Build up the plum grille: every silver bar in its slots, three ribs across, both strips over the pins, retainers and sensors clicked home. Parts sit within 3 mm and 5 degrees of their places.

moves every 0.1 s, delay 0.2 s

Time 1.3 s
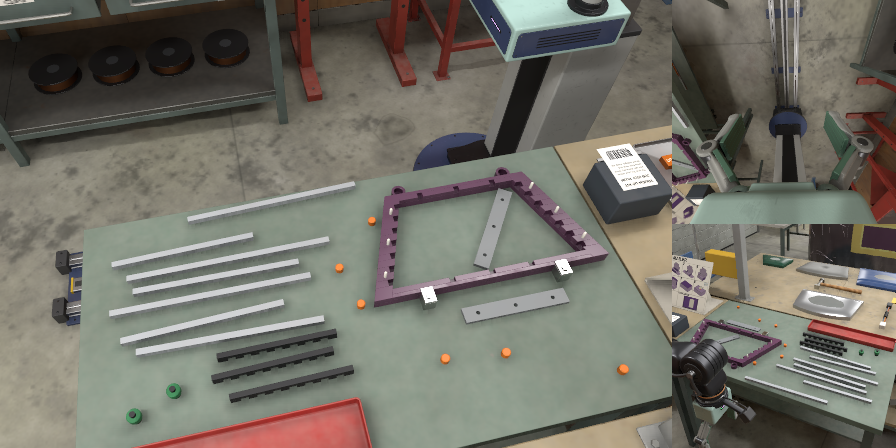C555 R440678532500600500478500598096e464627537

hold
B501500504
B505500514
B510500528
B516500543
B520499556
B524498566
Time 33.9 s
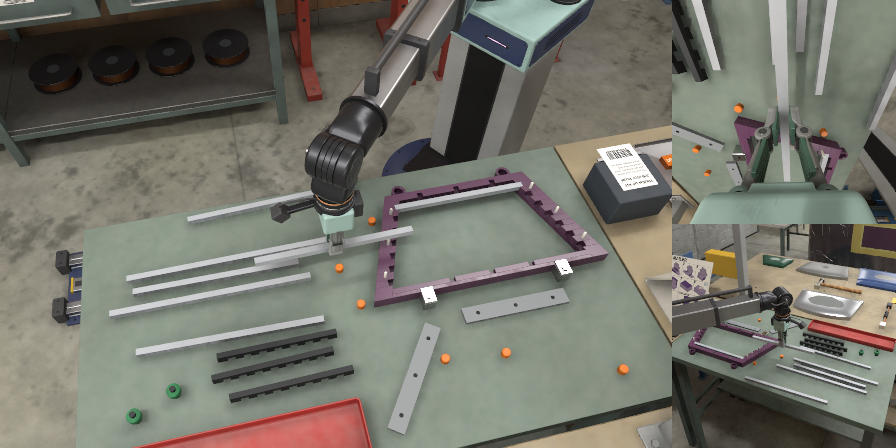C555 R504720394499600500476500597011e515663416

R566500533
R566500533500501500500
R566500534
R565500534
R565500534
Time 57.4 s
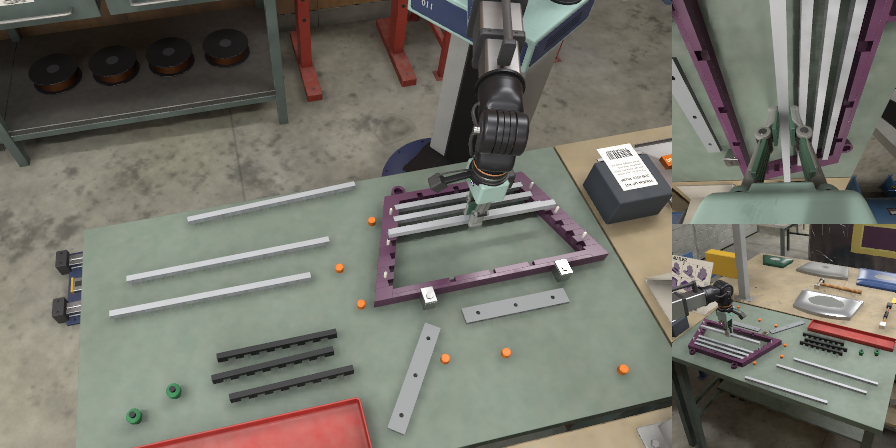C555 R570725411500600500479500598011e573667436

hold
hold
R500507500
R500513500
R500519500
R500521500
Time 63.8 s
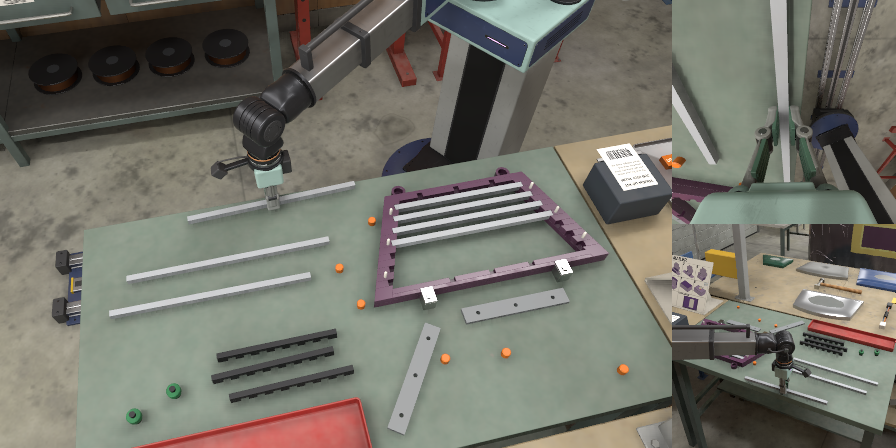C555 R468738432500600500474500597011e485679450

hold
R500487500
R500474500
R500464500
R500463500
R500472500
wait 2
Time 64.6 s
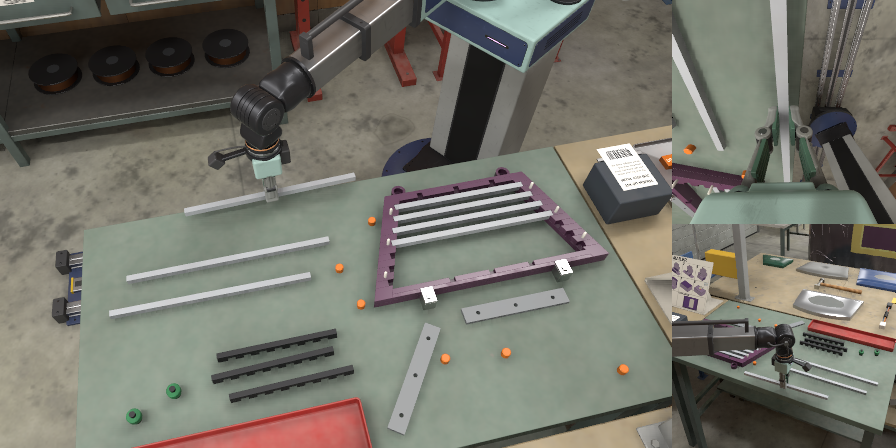C555 R468730432500600499474501597011e485671450

hold
hold
R510495497
R522491494
R540487490500501500500
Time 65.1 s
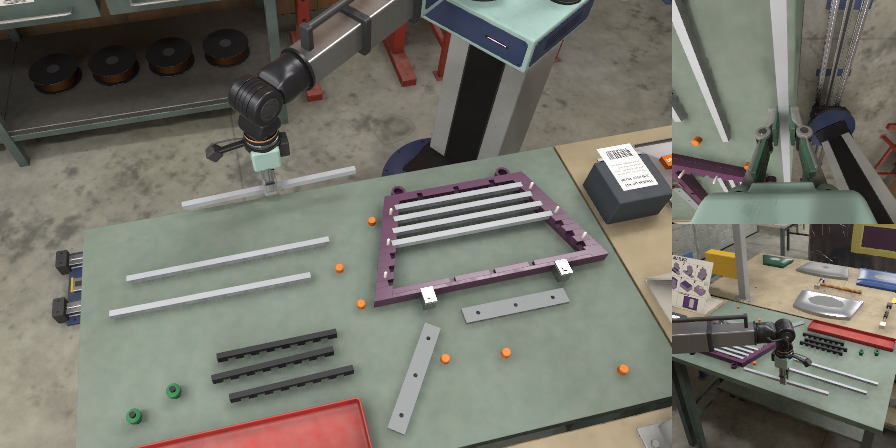C555 R468726432500600500474500597011e485668450

R553485487
R563487484
R568489483
R570493483500501500500
R571496483
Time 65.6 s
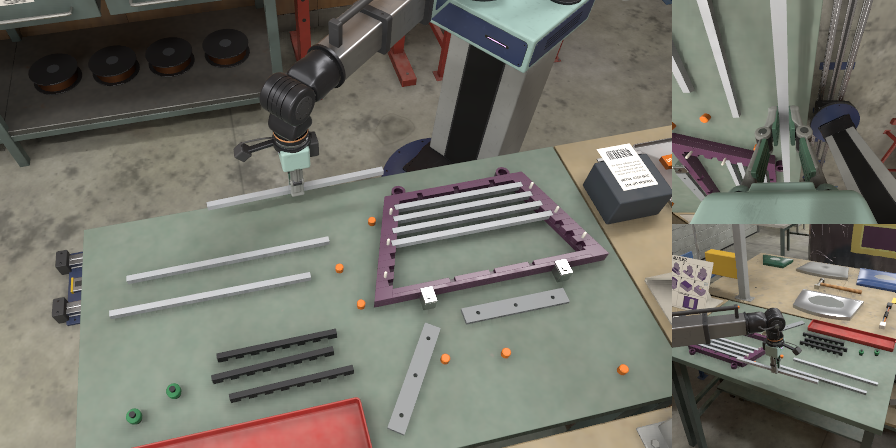C555 R485721427500600500475500597011e498664448

R571498483
R571499482
R571499482500501499500
R571500482
R571500483
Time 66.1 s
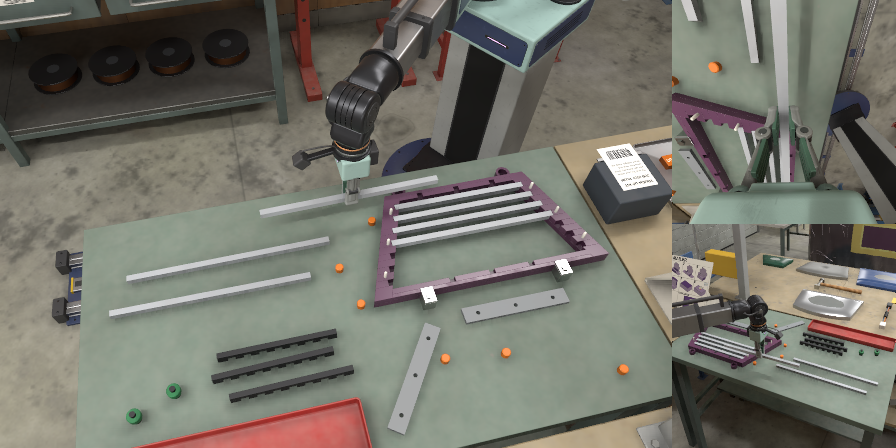C555 R514720420499600500476500597011e526663442

R571500483
R571500483
R571500483500501500500
R571501482
R570502482
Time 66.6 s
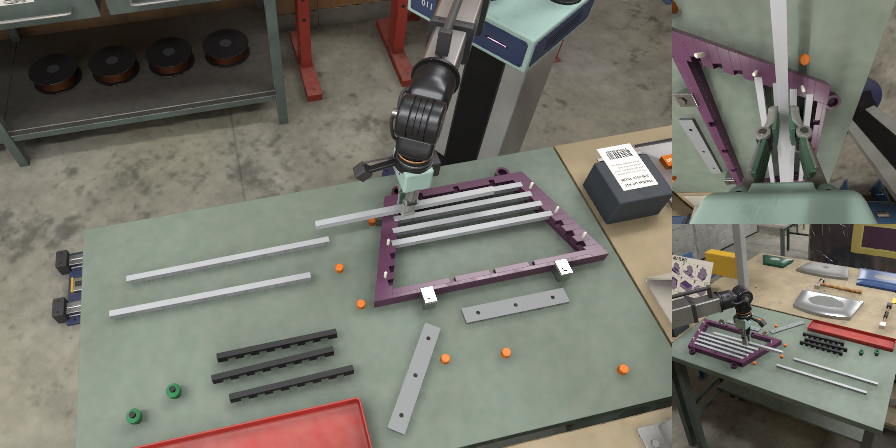C555 R539720414500600500477500597011e545663438

R568506483500501499500
R563510484
R552515487
R539518491
R524514494
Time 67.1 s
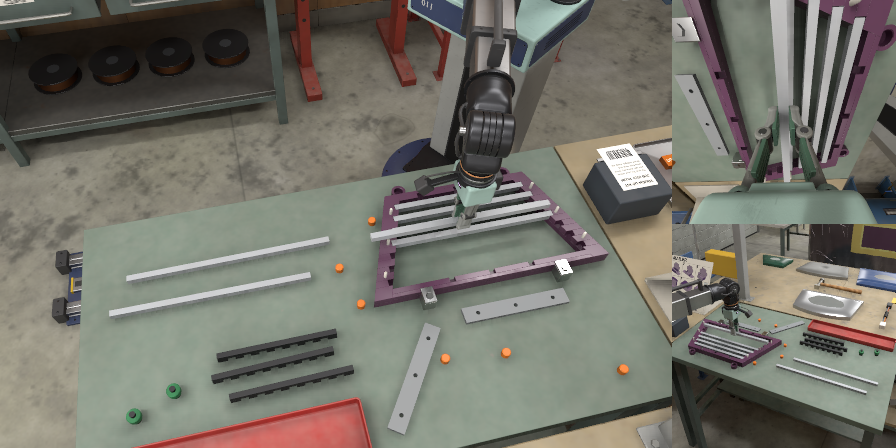C555 R564722407499600500478500598011e567664432

hold
hold
hold
hold
R500506500
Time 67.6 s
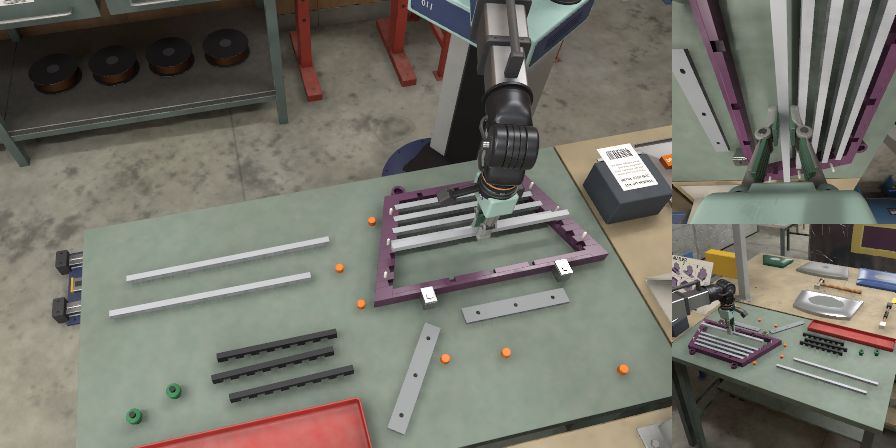C555 R572726405500600500478500598011e575668430

R500513500
R500519500
R500521500
R500521500
R500519500
R500513500
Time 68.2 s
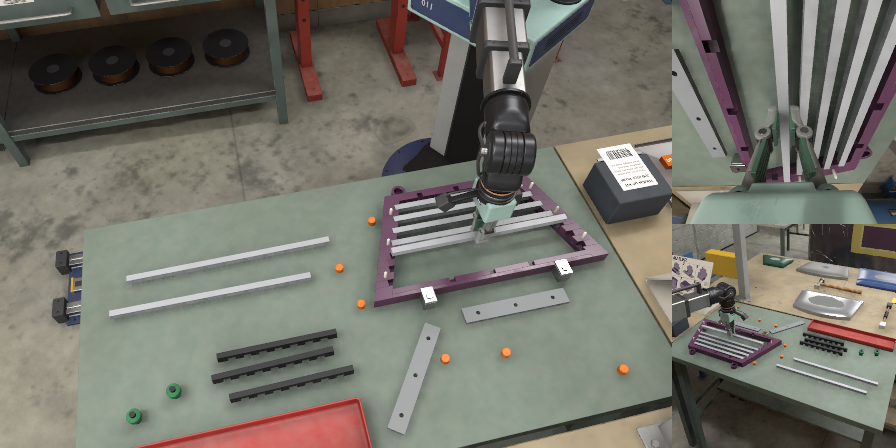C555 R572731405500600500478500598011e575673430

hold
hold
hold
hold
hold
R500501500500500500514
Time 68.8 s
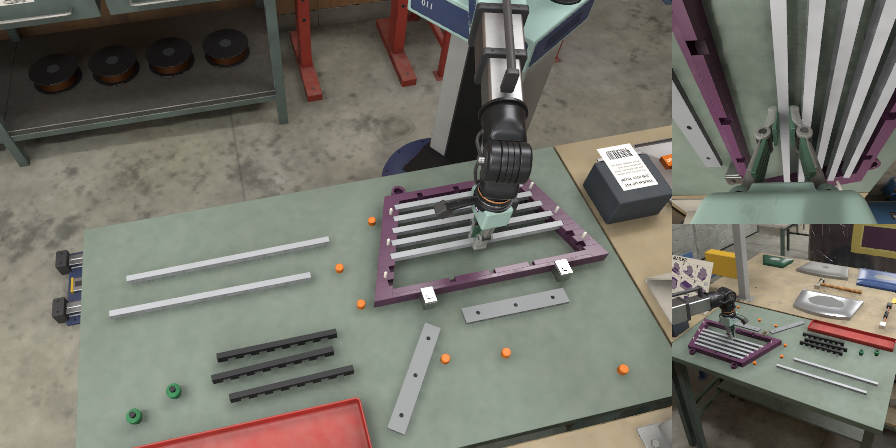C555 R572735405500600500478500598011e575676430

R500501500500500500505
hold
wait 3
R500488500
R499475500
R494463499
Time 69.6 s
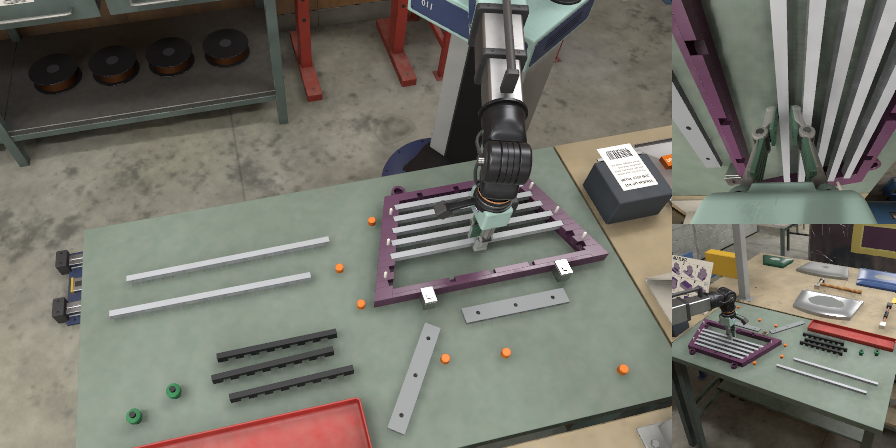C555 R572736405500600500478500598016e575676430

R485459497500500500508
R467465492
R450476488
R436487485
R429494484
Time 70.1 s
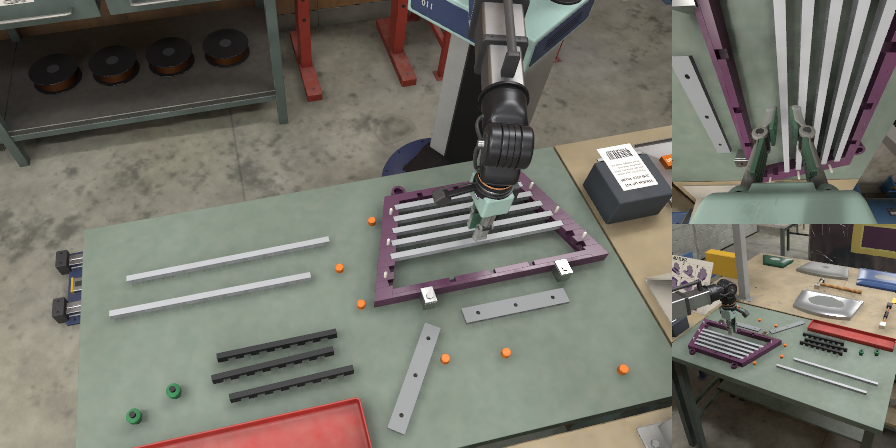C555 R569724404500600500478500598021e572666429

R426498484
R425499484
R425500484
R425500484
R426500484
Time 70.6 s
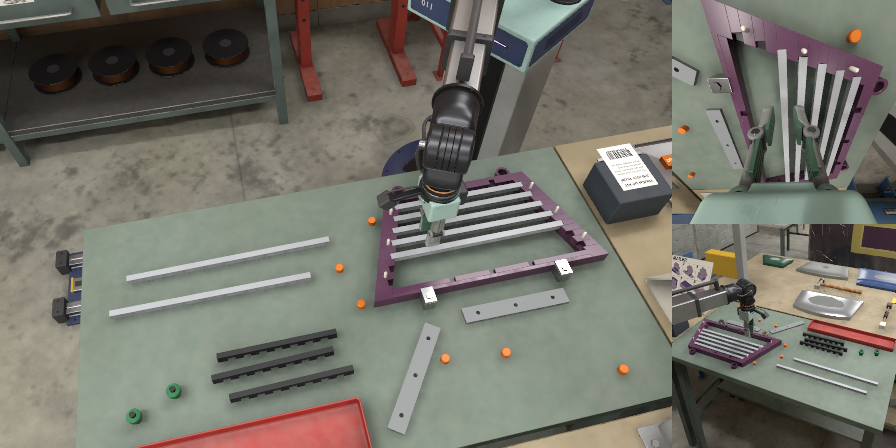C555 R543721398500600500478500598024e550664423

R426500484
R426500483
R425500483
R425500483
R425500484
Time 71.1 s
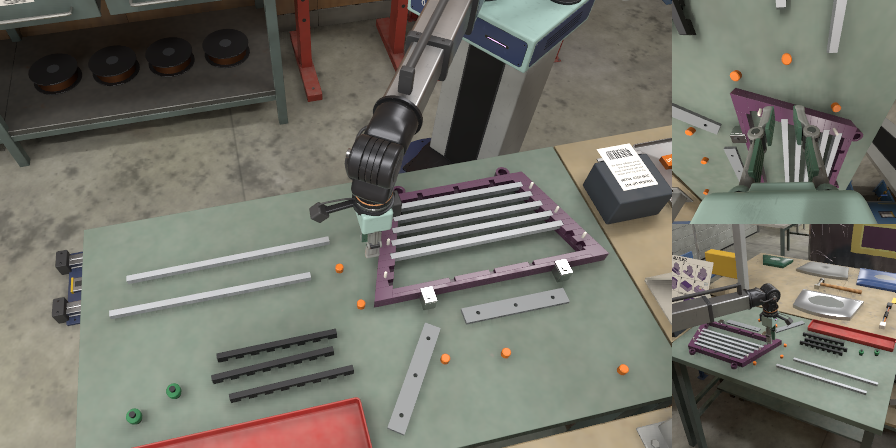C555 R515721392500600500478500598024e525664415

R425500484
R426500484
R425500484
R425500484500501501500
R425501484
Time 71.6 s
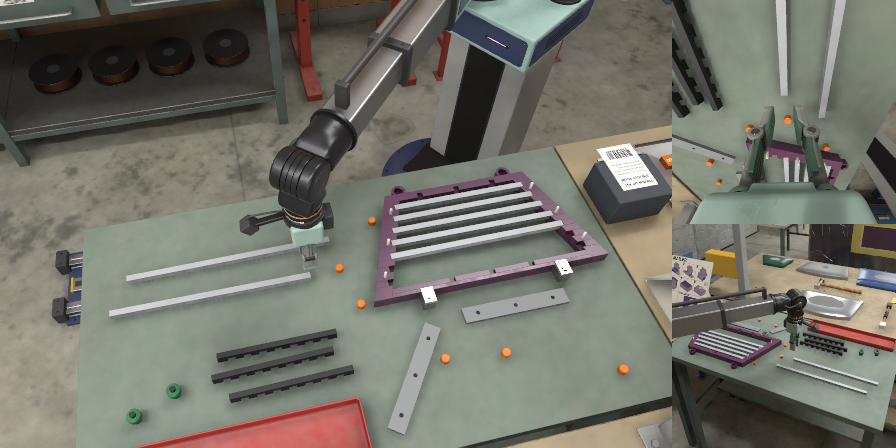C555 R487721386500600500478500598024e499664408

R426503484
R429508484
R435514485
R448520488
R462523492
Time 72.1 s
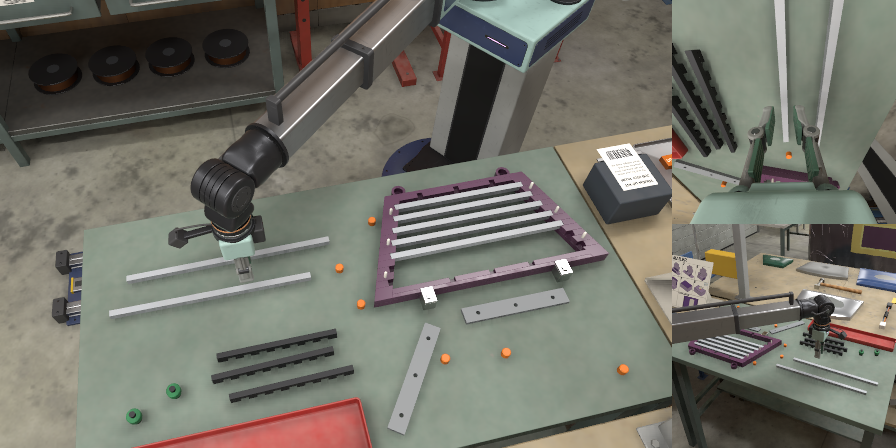C555 R458721380500600500479500598024e473664400

R477518496
hold
R496505499
hold
hold
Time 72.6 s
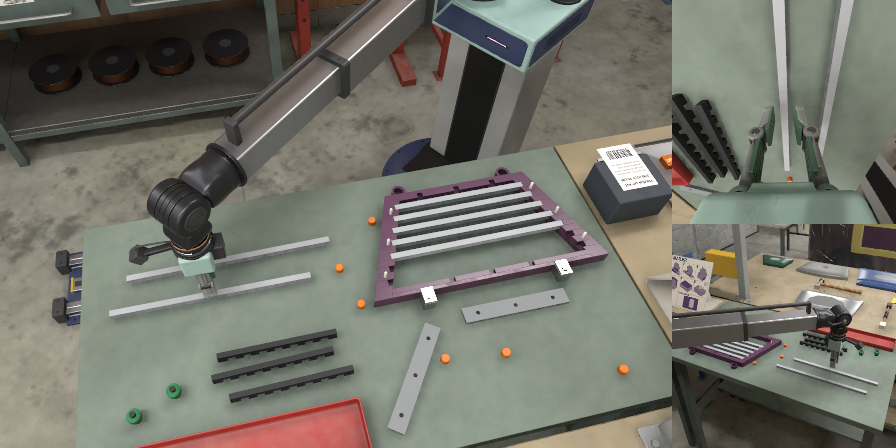C555 R443728377500600500479500598024e459671397

hold
R500506500
R500513500
R500519500
R499522499
R499522499
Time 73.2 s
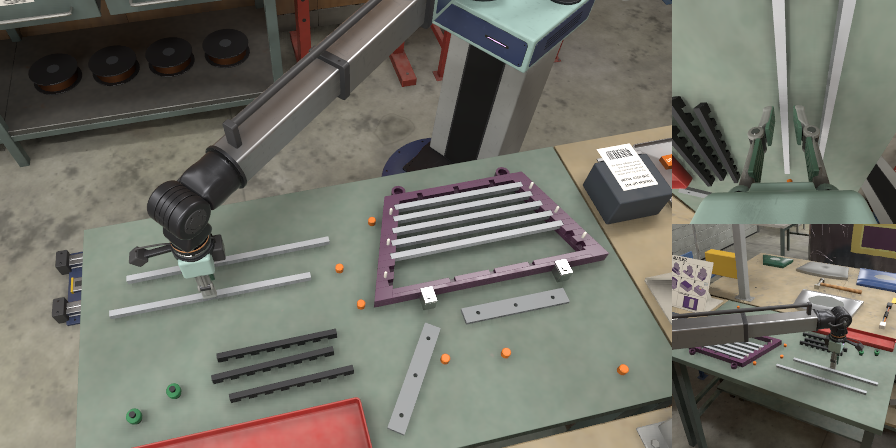C555 R443730377500600500479500598024e459672397

R499520500
R500514500
hold
hold
R500501500
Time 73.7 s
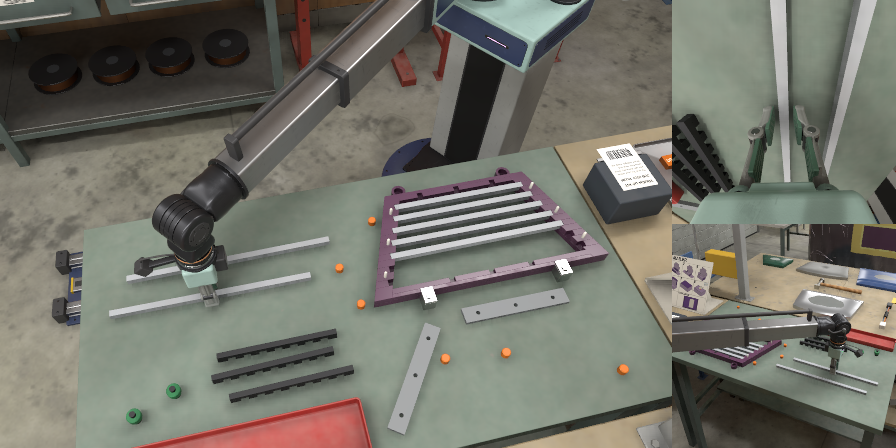C555 R443738377500600500479500598024e459679396

R500501500500500500476
hold
R500500500
hold
hold
hold
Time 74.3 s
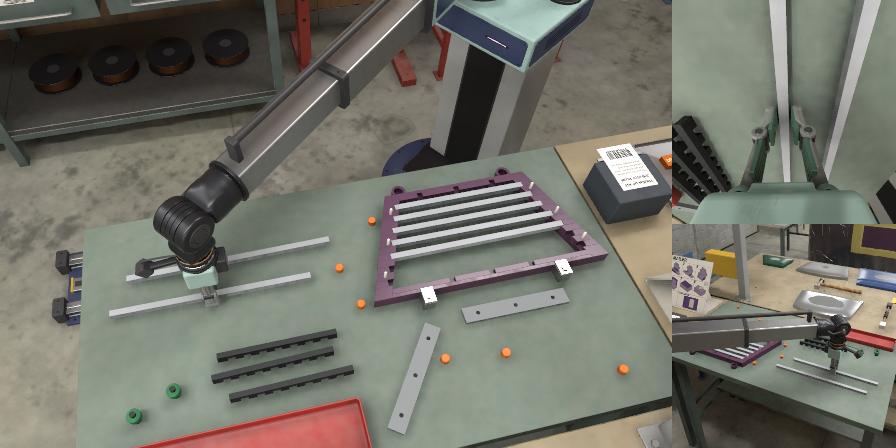C555 R443739377500600500479500598011e459680396

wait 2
R500487500
R500474500
R500464500
R500462500
R500473500
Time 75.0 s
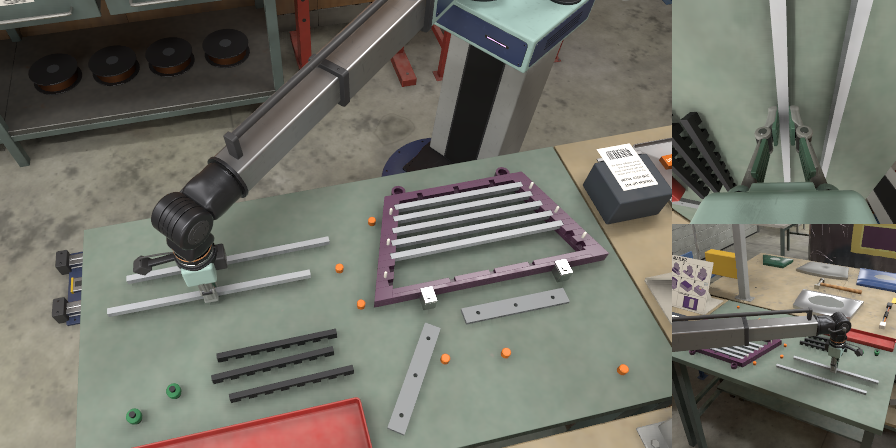C555 R443734377500600500479500598011e459677396

R500483500
hold
hold
hold
hold
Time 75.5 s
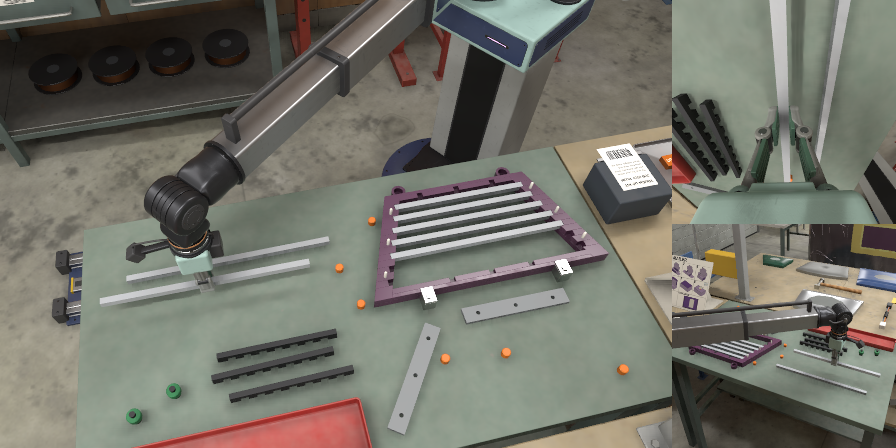C555 R443726377500600500479500598011e459668396

R511496502
R523491504
R542486507
R556484509
R566486511
R571490512
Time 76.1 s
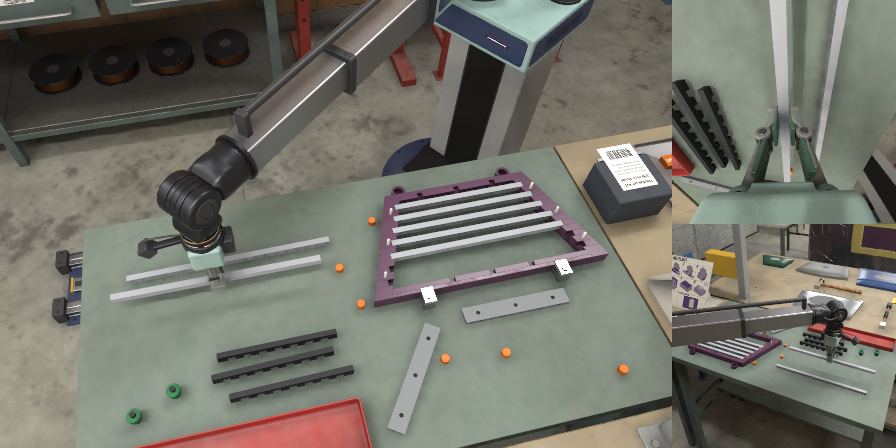C555 R453723378499600500479500598011e468666398

R573493513
R573496513500500499500
R573498513
R574499513
R574500513
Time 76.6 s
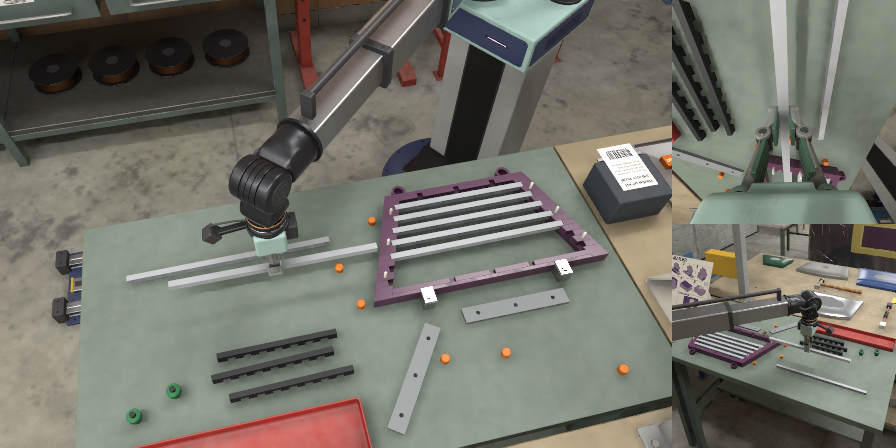C555 R477720382499600500479500598011e488663403

R574500513
R574500513
R573500513
R574500512
R574500512
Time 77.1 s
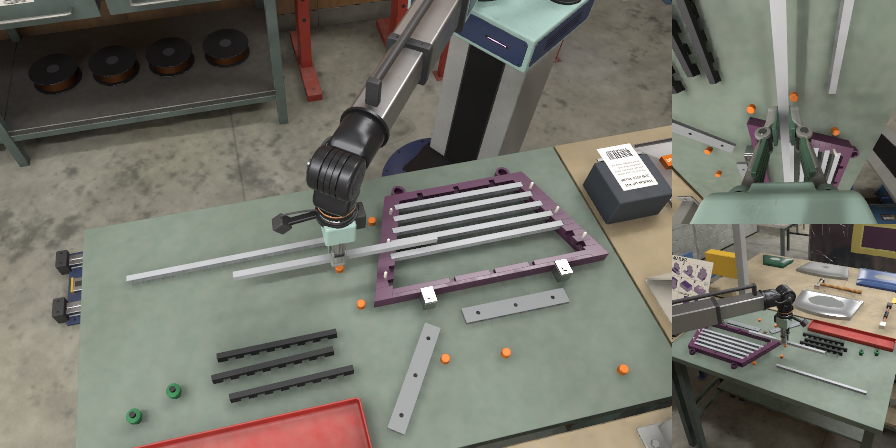C555 R505720387500600500479500598011e514663409

R574500513
R573500513
R573500513
R573500513
R574500513
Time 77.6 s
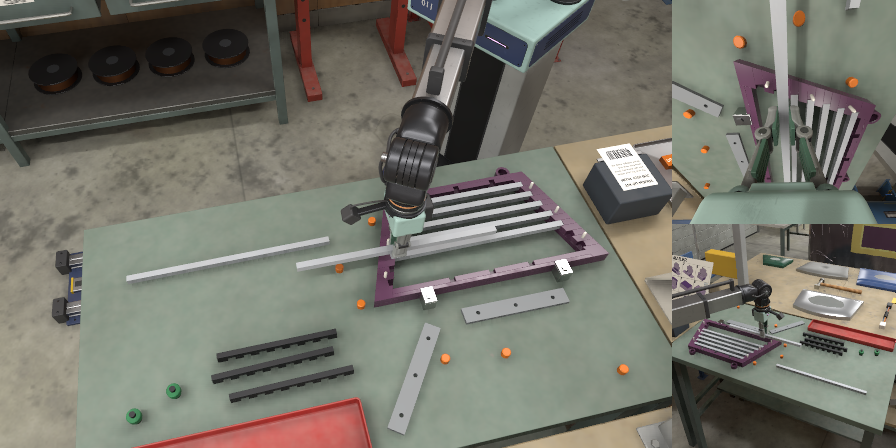C555 R536720392500600500479500598011e544663416

R573501513
R571505512
R566510511
R555515509
R541518507
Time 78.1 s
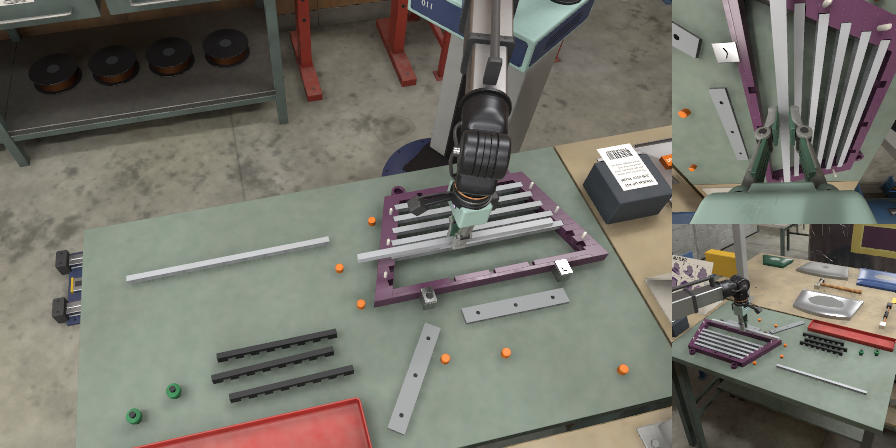C555 R561721396500600500479500598011e563663420

R525514505
R513509502
R505504501
hold
hold
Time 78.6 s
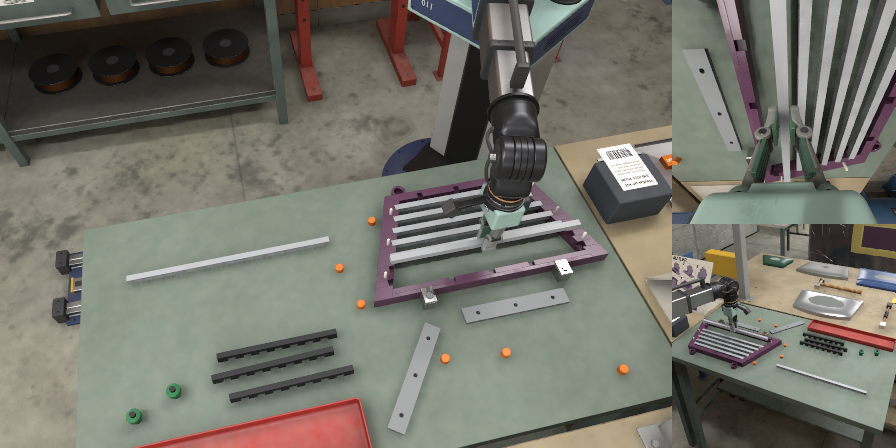C555 R574726398500600500479500598011e576668423

hold
R500506500
R500513500
R499519500
R499521500
R499521500
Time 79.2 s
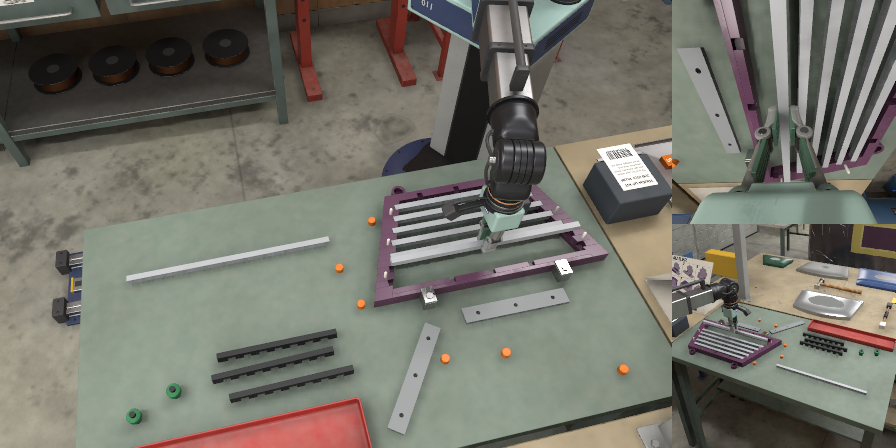C555 R574728398500600500479500598011e576669423

R500519500
R501513500
R500507500
hold
hold
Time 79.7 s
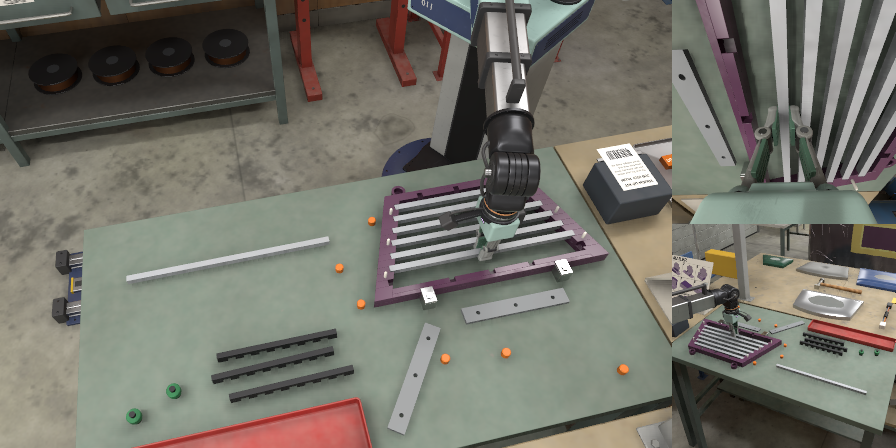C555 R574736398500600500479500598011e576676423

R500501500500500500514
R500501500500500500505
hold
hold
hold
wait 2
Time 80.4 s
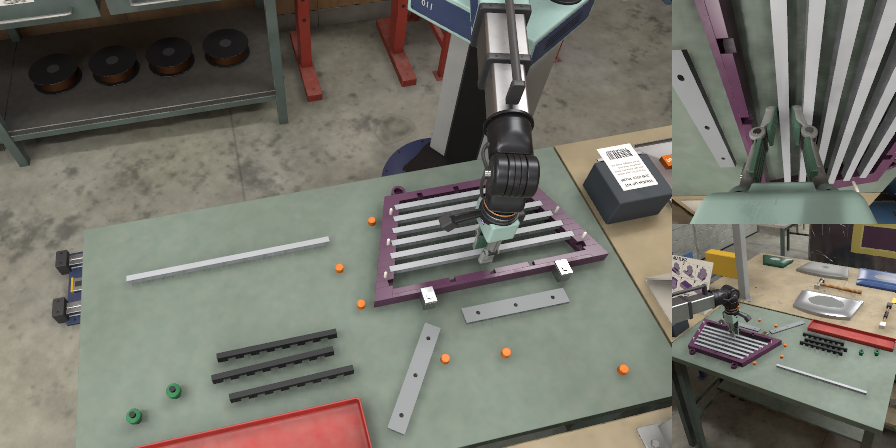C555 R574736398500600500479500598016e576676423

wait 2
R500487500
R499474500
R493462500
R483458500500500500508
R464466499
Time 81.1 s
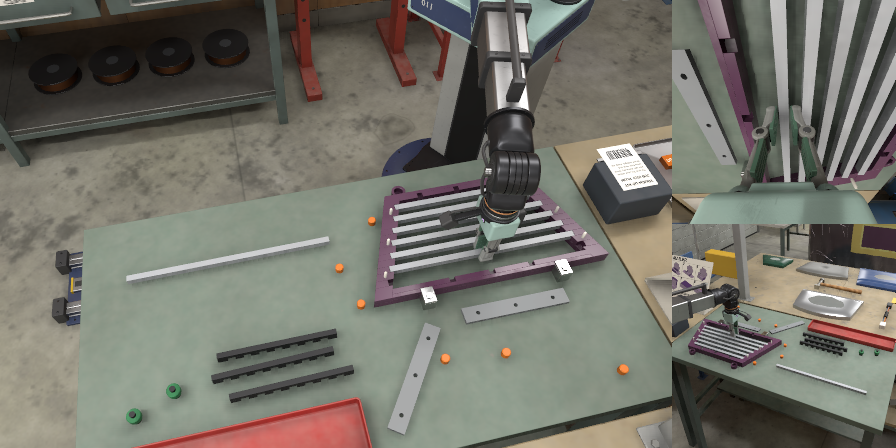C555 R574732398500600500479500598016e576672423

R446476499
R432487499
R425494498
R423498499
R422500499
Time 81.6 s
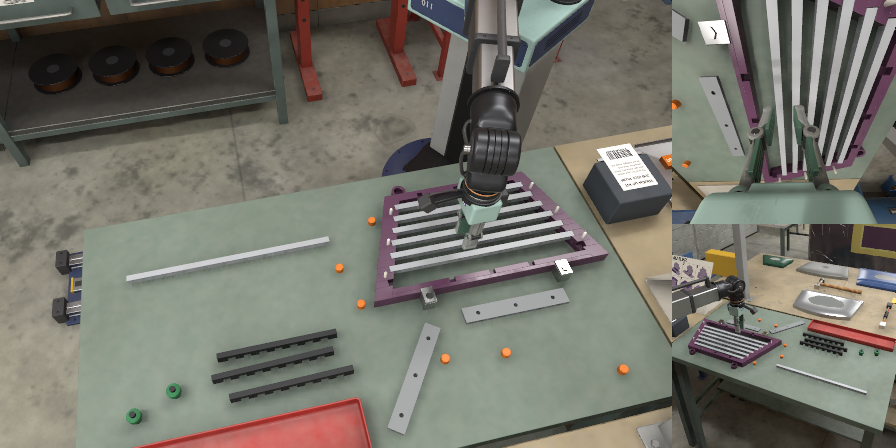C555 R561721398500600500479500598024e564664423

R422500499500499501500
R422500499
R422500498
R421500498
R421500499
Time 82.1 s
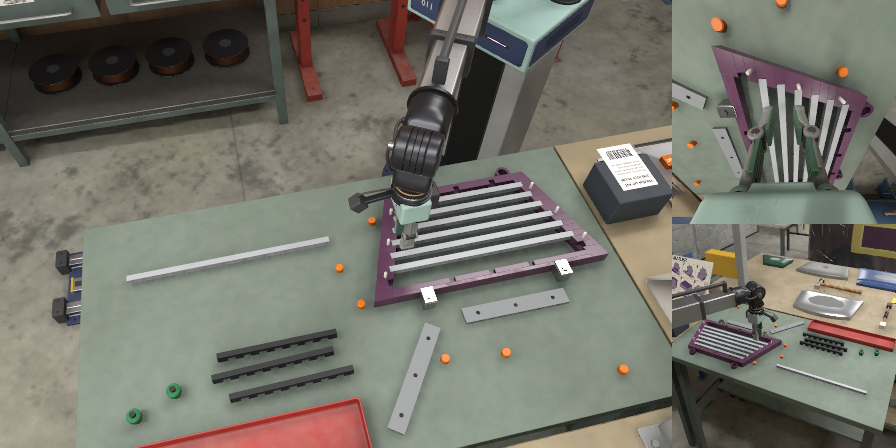C555 R531721398500600500478500598024e539664421

R421500499
R422500499
R422500499
R422500499
R422500499
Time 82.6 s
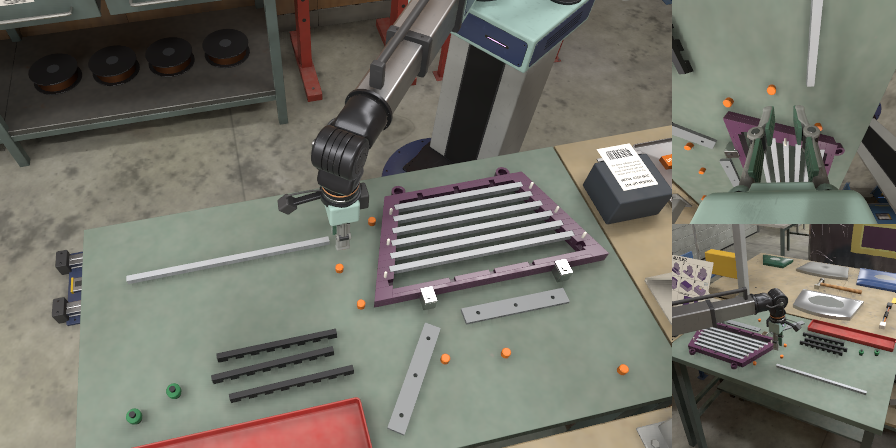C555 R501721397500600500478500598024e513664419

R422501498
R422502498
R425507499
R430513499
R444520499
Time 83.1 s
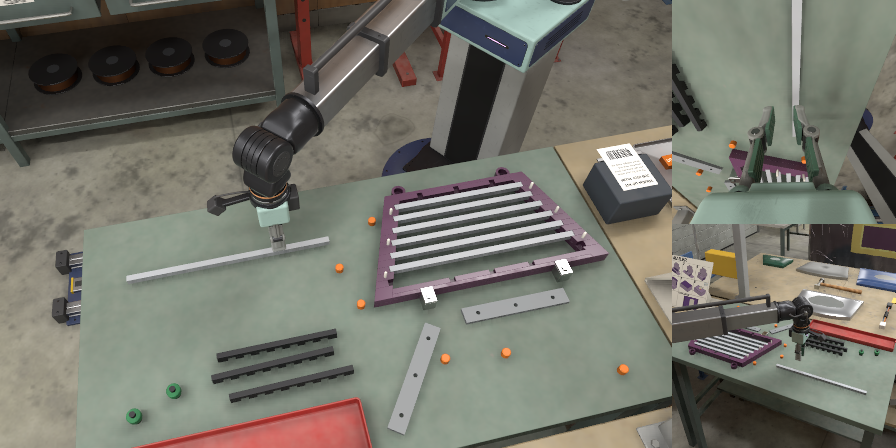C555 R472721397500600500478500598024e486664417

R459524499
R475519500
R488512500
hold
hold
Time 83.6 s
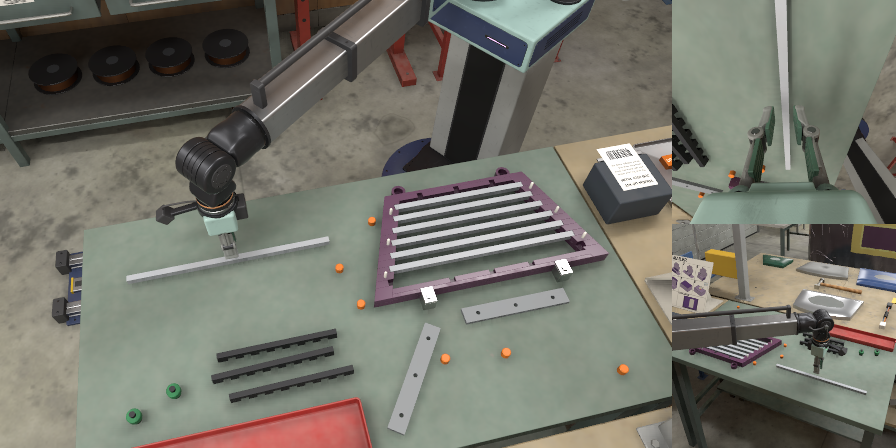C555 R451727396500600500478500598024e467670416

hold
hold
R500505500
R500511500
R500516500
R499519500
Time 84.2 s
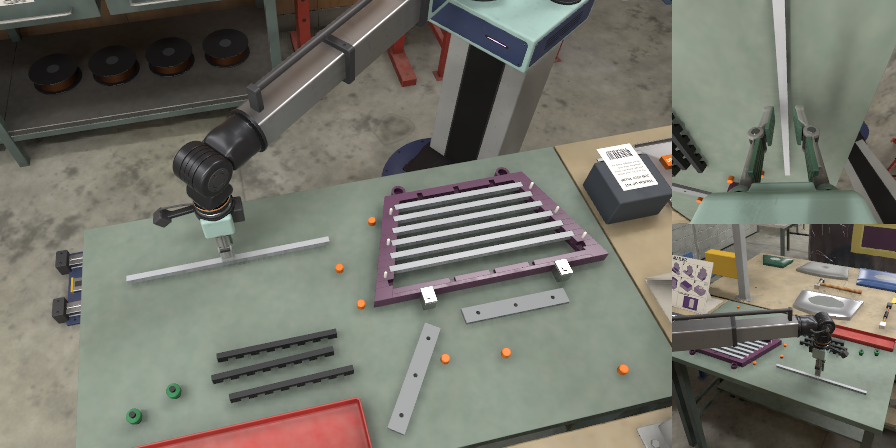C555 R450729396500600500478500598024e466671416

R499518500
R499517500
R500512500
hold
hold
